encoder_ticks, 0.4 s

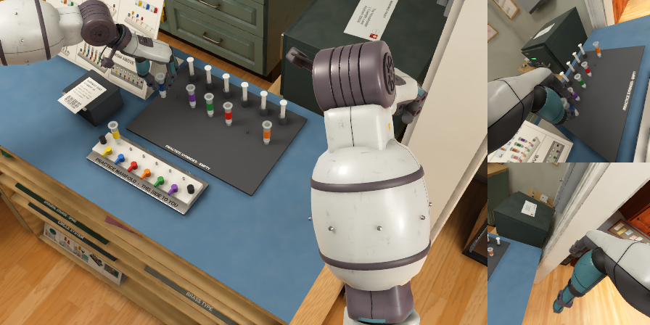R joints 114 31 -47 91 57 -109 42, 792 -155 492, 0 0 -100, 100 0 0, 119, tips 21 -14 152, 30 130 154, 6 130 155. L joints 129 73 -113 94 96 -44 -3, 752 484 125, 0 0 -100, -93 38 0, 6, tips 22 -46 153, 34 -73 154, 8 -72 154. Torso joints 472. Base. Camera 285 -440 1189, 36 44 -82, 76 -65 -2
3343,2402,1519,3084,2698,804,2525,119,21,-14,152,30,130,154,6,130,155,3511,2882,762,3120,3135,1550,2008,6,22,-46,153,34,-73,154,8,-72,154,472,0,0,2048

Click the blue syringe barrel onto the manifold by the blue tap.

3347,2401,1519,3084,2698,801,2525,119,21,-14,152,30,130,154,6,130,155,3569,2989,751,3309,3033,1500,2128,0,24,-64,147,32,-62,151,8,-64,151,470,0,0,2048
